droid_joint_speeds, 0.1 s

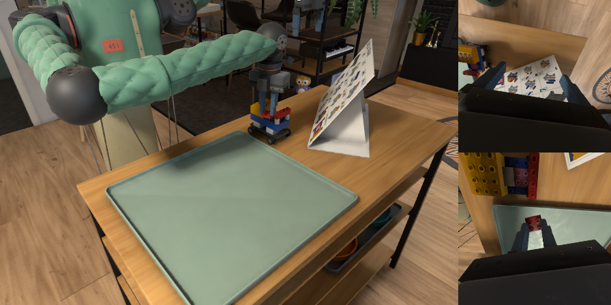R joints 86 5 -86 99 -94 94 -17, 622 255 146, 0 0 -100, 93 36 0, 25. L joints 31 123 -32 128 115 -76 17, 438 600 300, 0 0 -100, 0 100 0, 110. Torso joints 612. Base. Camera 1260 -322 558, -69 46 -55, 57 82 -3

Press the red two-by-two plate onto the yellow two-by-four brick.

[0.02, -0.28, 0.01, 0.05, 0.02, 0.05, 0.90, 1.00, 0.00, 0.00, 0.01, 0.00, 0.00, 0.00, 0.00, 0.00, 0.000, 0.000, 0.000, 0.00]
